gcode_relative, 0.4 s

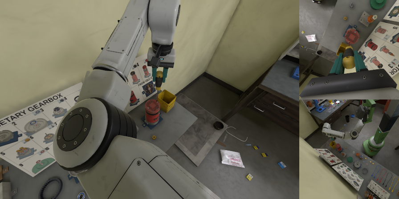R 871 109 339, 0 0 -100, 22 98 0, 31. Base. Head -6 52. Camera 517 187 651, 61 -6 -79, -10 -99 0

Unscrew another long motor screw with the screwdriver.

G91 G1 X0.0 Y-0.6 Z0.1 A-0.1 B0.4 C51.7 S21.4
